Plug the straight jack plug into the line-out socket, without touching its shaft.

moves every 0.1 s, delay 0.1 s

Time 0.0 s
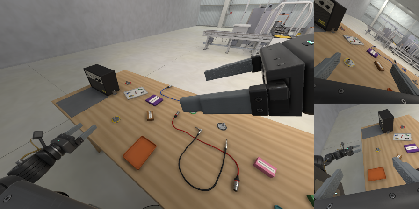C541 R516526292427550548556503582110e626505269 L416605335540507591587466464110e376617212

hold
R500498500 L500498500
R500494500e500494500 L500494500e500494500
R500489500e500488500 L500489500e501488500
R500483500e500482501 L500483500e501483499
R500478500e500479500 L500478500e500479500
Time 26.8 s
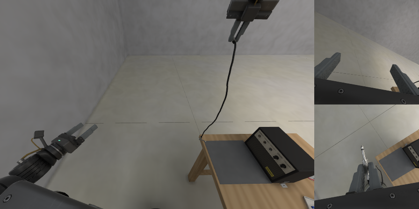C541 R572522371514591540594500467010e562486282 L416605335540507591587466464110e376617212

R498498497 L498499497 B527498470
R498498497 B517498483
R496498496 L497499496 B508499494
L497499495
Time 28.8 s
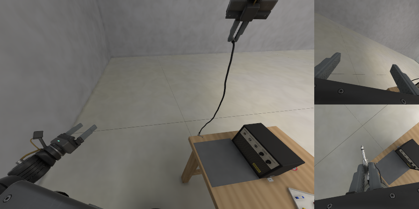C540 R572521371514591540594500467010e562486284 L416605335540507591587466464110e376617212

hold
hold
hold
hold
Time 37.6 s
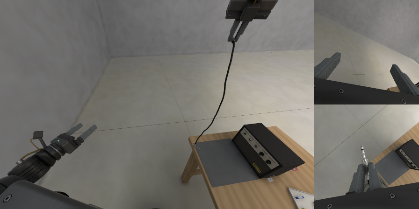C541 R572521371514591540594500467010e561486283 L416605335540507591587466464110e376617212

hold
hold
hold
hold
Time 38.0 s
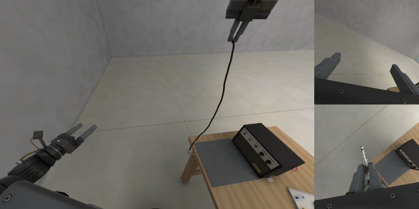C541 R572521371514591540594500467010e561486283 L416605335540507591587466464110e376617212

hold
hold
hold
hold
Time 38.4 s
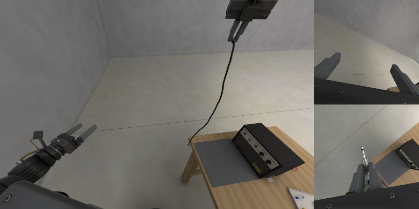C541 R572521371514591540594500467010e561486283 L416605335540507591587466464110e376617212

hold
hold
hold
hold
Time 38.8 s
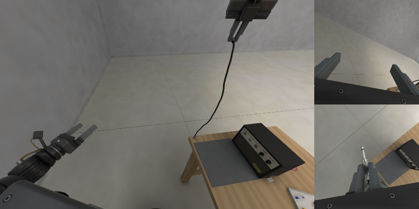C541 R572521371514591540594500467010e561486283 L416605335540507591587466464110e376617212

hold
hold
hold
hold
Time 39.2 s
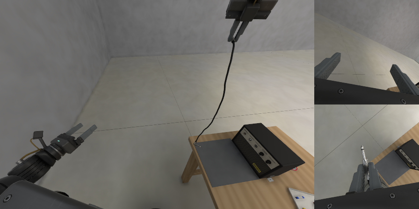C541 R572521371514591540594500467010e561486283 L416605335540507591587466464110e376617212

hold
hold
hold
hold
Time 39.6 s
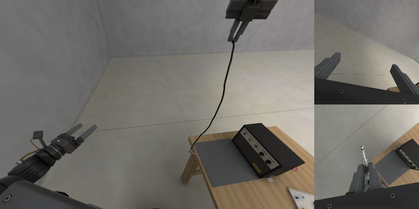C541 R572521371514591540594500467010e561486283 L416605335540507591587466464110e376617212

hold
hold
hold
hold
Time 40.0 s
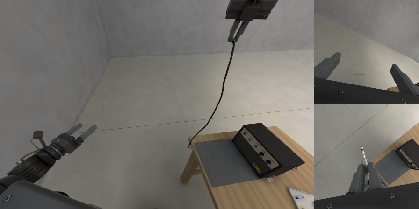C541 R572521371514591540594500467010e561486283 L416605335540507591587466464110e376617212

hold
hold
hold
hold
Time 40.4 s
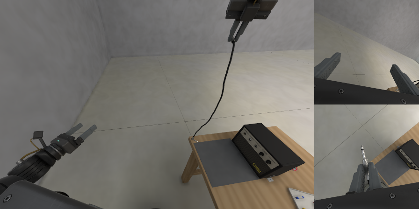C541 R572521371514591540594500467010e561486283 L416605335540507591587466464110e376617212

hold
hold
hold
hold
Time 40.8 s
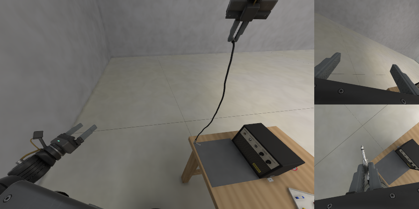C541 R572521371514591540594500467010e561486283 L416605335540507591587466464110e376617212

hold
hold
hold
hold
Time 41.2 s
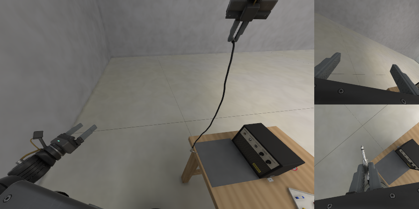C541 R572521371514591540594500467010e561486283 L416605335540507591587466464110e376617212

hold
hold
hold
hold
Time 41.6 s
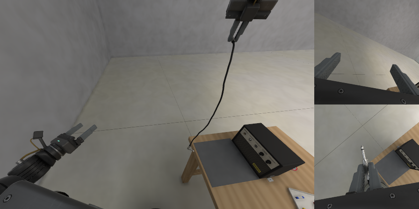C541 R572521371514591540594500467010e561486283 L416605335540507591587466464110e376617212

hold
R510500495500503500500
R520501489499506500500
R533502483499510501500
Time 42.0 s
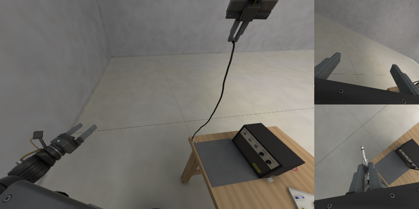C541 R573522371514591540594500466010e562486283 L416605335540507591587466464110e376617212

R542503478499512501500
R550503474499514501500e534488481
R553504472499516500500e532489480
R554504472498517500500e529493483
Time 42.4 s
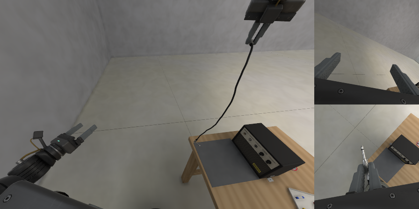C541 R588523363519591536587501452010e574482278 L416605335540507591587466464110e376617212

R552505472498516500500e529496486
R550509473498516501500e531499486
R550517473499516501500e535501485
R546526474499515501500
